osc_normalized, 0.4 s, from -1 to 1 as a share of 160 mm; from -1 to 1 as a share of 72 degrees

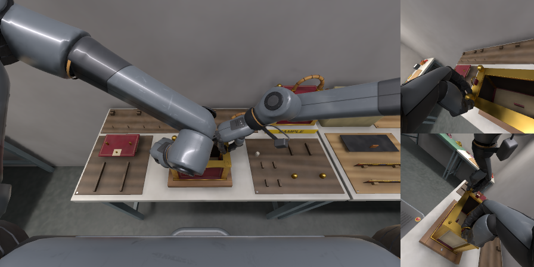R 393 -88 926, 0 1 -100, 0 100 1, 0, tips 16 38 123, 24 55 125, 6 53 124, -14 42 57. L 349 89 931, 0 0 -100, -64 -77 0, 12, tips 16 -32 123, 25 -62 124, 6 -60 124, -14 -43 56. Base. Head 0 55. Camera 122 0 1405, 57 0 -82, 0 -100 0

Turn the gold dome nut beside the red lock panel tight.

[0.000, 0.000, 0.000, 0.000, 0.000, 0.000, 1.00, 0.000, 0.000, 0.000, 0.000, 0.000, 0.000, 0.000, 0.000, 0.000, 0.000, 0.000, 0.000, 0.014, 0.004, 0.001, 0.000, 0.001, 0.335, 0.63, 0.001, 0.050, 0.009, 0.001, -0.031, 0.006, 0.000, -0.030, 0.007, 0.000, 0.000, 0.000, 0.000, 0.000, 0.000, 0.000, 0.000]
